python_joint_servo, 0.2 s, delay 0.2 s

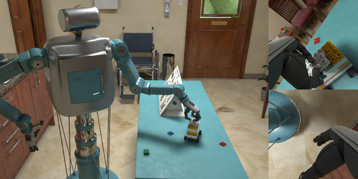R joints -14 73 -61 117 -138 46 -96, -3 -303 766, -73 41 -55, 45 -33 -83, 96, tips 15 -12 123, 21 106 124, 4 106 125. L joints 0 22 40 87 18 -61 2, 348 609 835, 0 0 -100, -76 -65 0, 8, tips 18 -31 107, 18 -62 108, 7 -45 63. Torso joints 391. Base. Camera 1496 -394 1707, -82 42 -40, 46 89 0
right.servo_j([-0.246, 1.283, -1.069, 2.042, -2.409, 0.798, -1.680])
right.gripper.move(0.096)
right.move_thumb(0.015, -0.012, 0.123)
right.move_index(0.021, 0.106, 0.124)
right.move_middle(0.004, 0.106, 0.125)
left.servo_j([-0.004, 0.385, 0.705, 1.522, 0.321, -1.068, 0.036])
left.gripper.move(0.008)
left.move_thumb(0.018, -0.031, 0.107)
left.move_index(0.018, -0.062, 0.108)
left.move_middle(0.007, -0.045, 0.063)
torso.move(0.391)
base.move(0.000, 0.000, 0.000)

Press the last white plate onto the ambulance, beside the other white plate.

left.servo_j([-0.012, 0.384, 0.701, 1.517, 0.329, -1.046, 0.018])
left.gripper.move(0.000)
left.move_thumb(0.019, -0.039, 0.102)
left.move_index(0.020, -0.052, 0.103)
